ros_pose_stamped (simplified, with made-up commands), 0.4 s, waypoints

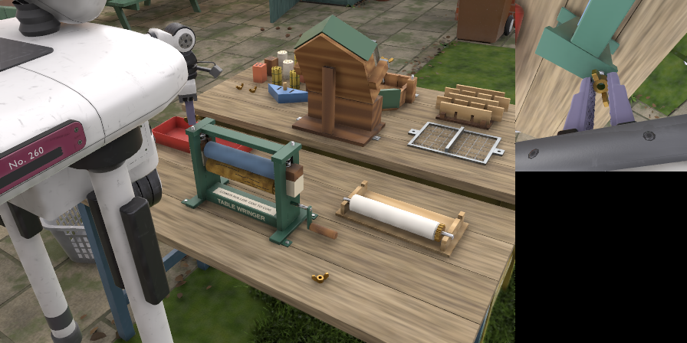R 675 226 1055, 0 0 -100, -74 -68 0, 16. Base. Camera -219 -622 1636, 69 49 -53, 55 -83 -6
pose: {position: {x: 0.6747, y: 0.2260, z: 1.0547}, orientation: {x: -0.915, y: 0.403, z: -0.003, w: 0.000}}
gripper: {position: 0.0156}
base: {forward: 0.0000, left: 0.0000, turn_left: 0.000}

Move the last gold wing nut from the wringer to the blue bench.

pose: {position: {x: 0.6631, y: 0.2608, z: 1.0535}, orientation: {x: -0.910, y: 0.415, z: -0.001, w: 0.000}}
gripper: {position: 0.0000}
base: {forward: -0.0001, left: 0.0002, turn_left: 0.000}
